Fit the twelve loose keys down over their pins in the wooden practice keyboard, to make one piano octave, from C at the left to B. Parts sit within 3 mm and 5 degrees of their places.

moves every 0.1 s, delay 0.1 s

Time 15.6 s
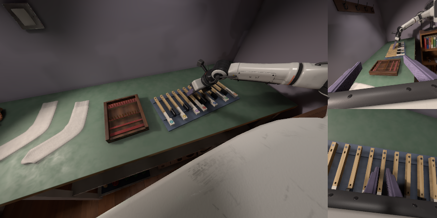C550 R539617380477586545588500547021e613540306 L386560271570512570569513429128e390582176 E473550

R500500500500500500479
R500500500
hold
hold
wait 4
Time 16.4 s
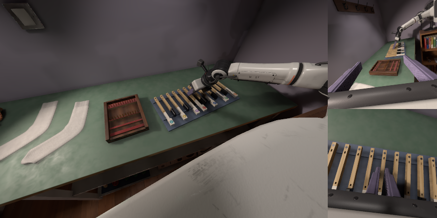C550 R539617380477586544588500547012e613540306 L386560271570512570569514429128e390582176 E473550

hold
hold
R500494500
R500486500
R499473500
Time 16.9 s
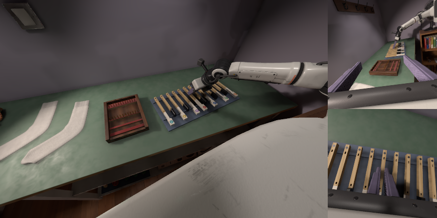C550 R539616380477586544588500547011e613540306 L386560271570512570569514429128e390582176 E473550

R497464499
R484467494
R468475489499501500500
R457486486500502499500
